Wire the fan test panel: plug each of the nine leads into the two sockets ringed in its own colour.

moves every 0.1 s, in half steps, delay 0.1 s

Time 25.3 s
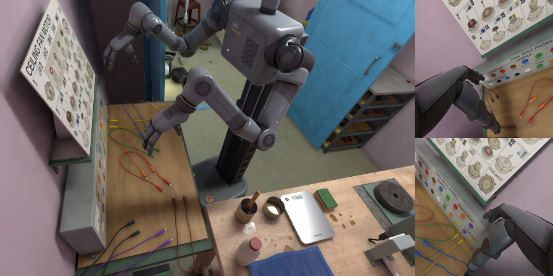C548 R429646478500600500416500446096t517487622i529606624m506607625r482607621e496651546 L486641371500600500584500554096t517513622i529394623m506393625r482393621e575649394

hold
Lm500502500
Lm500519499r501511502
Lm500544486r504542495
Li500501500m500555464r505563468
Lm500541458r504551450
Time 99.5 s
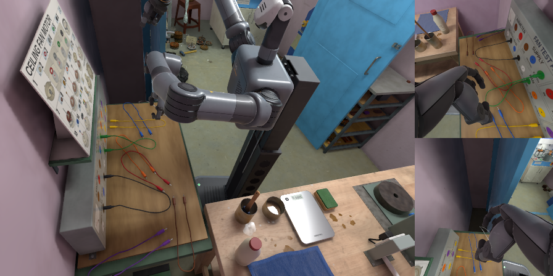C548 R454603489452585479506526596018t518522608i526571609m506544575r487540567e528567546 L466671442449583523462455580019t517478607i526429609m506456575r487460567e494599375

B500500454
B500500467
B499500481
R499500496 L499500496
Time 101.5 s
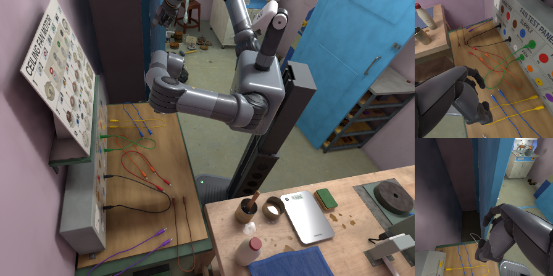C548 R460615505450585486518526595018t518522608i526571609m506544575r487540567e539579551 L467683457452583529472455585019t517478607i526429609m506456575r487460567e486611385

R502540499e500542500 L500540500e500542500
R500540500e500542500 L500540500e500542500
R500542500e500542500 L500540500e500542500
R500542500e500542500 L500542500e500542500
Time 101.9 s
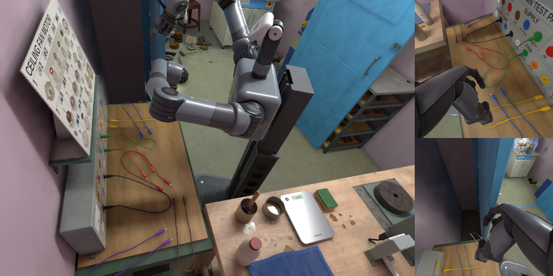C548 R460625505450585486518526595018t518522608i526571609m506544575r487540567e539588551 L467692457452583529472455585019t517478607i526429609m506456575r487460567e486620385

R500540500e500542500 L500540500e500542500
R500534500e501540498 L502536501e501540498
R500524500e501534498 L502524501e502532499
R502510499
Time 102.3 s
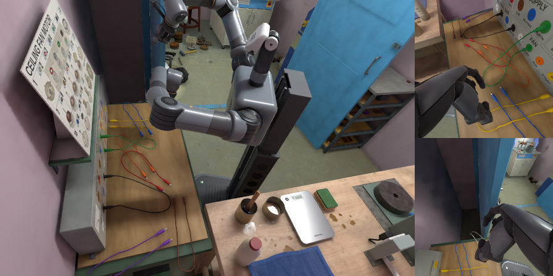C548 R460633505450585486518526595018t518522608i526571609m506544575r487540567e539597551 L467701457453583529472455585019t517478607i526429609m506456575r487460567e487628385

hold
L501500498
R500502500
hold
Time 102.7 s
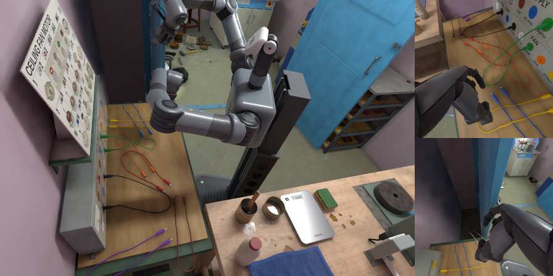C548 R461633505449585486518526595018t518522608i526571609m506544575r487540567e539597551 L467701457452583529472455585019t517478607i526429609m506456575r487460567e487629385

L498500501498502499500
L482494506494508500500
L463488513487516501500
L438496523485520502500
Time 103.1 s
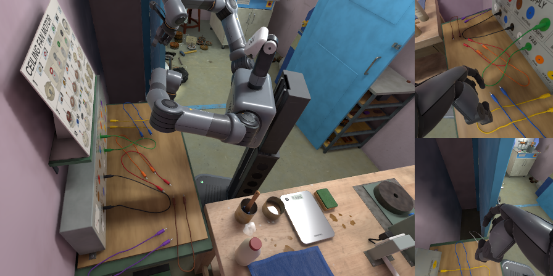C548 R460633505450585486518526595018t518522608i526571609m506544575r487540567e539597551 L464700458454584528475457587019t517478607i526429609m506456575r487460567e486628387

L419510530487520503500
L413522533489518503500
L413526533489516503500
L413528533488514505500
